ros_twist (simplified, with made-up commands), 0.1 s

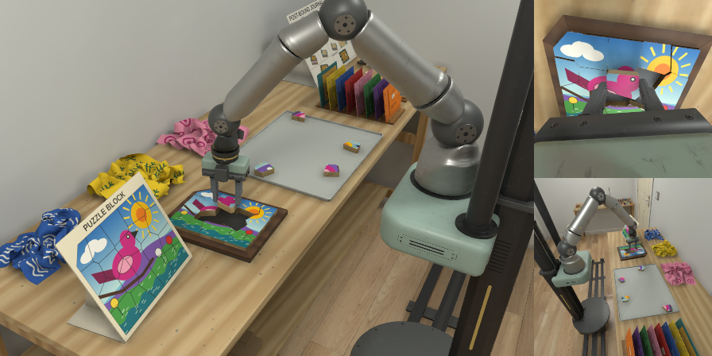R 520 252 862, 0 0 -100, -96 -27 0, 49. Base. Camera -132 1209 1651, 41 -74 -53, -87 -49 1

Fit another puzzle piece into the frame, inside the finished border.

twist: {linear: {x: 0.000, y: 0.013, z: -0.012}, angular: {x: 0.00, y: 0.00, z: 0.00}}
gripper: {position: 0.046}
cmd_vel: {linear: {x: 0.000, y: 0.000}, angular: {z: 0.00}}
